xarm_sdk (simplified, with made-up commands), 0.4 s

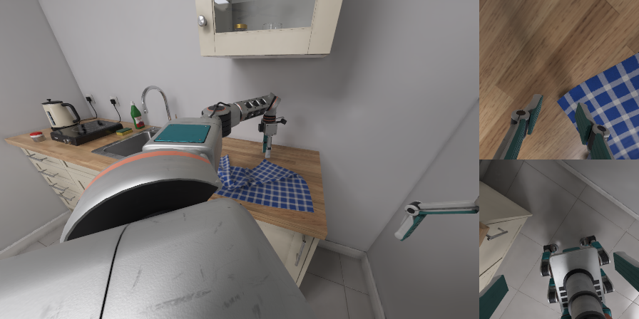R 417 44 1132, 0 0 -100, 0 -100 0, 144. L 548 740 969, 0 0 -100, -29 -96 0, 51. Camera 87 82 1392, 35 78 -51, 91 -41 0
right.set_servo_cartesian([416.6, 43.7, 1132.0, -180.0, 0.1, 0.0])
right.set_gripper_position(849)
left.set_servo_cartesian([547.5, 740.2, 968.6, 180.0, -0.2, -17.0])
left.set_gripper_position(300)

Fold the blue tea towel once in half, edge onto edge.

right.set_servo_cartesian([416.4, 43.8, 1132.0, -180.0, 0.1, 0.0])
right.set_gripper_position(850)
left.set_servo_cartesian([539.5, 731.1, 948.8, 179.9, -0.2, -17.5])
